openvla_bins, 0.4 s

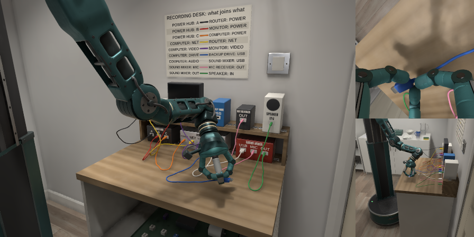R 135 199 729, 24 96 10, 6 -11 99, 13, tips 0 -19 137, 8 5 131, -15 8 137. Base. Camera 430, -2 -97 -26

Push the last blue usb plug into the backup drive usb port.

116 102 140 126 81 121 0 128 128 128 128 128 128 128 128 128 128 128 128
